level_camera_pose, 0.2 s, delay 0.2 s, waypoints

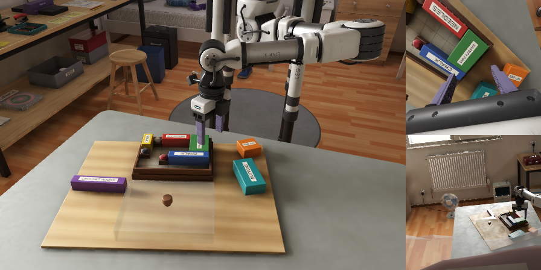R 24 510 762, 0 100 -1, 63 1 78, 71. Base. Camera 613, 0 56 83, 100 -1 0
R506627441500600499563501578071 B500500500

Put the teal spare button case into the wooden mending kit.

R518629435500600499584501554071
